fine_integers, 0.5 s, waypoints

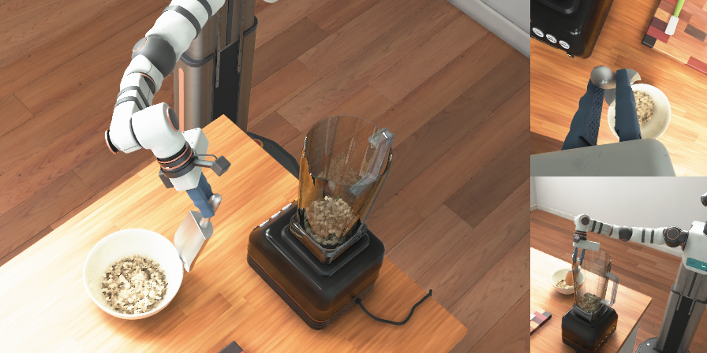R 433 -551 301, 50 13 -86, 58 -79 21, 21. Camera 1046 -1168 1661, -36 45 -82, 71 70 8
43303,-55077,30117,28120,10059,8262,2096

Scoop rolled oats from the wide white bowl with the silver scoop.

43237,-55154,30234,28099,10076,8151,0
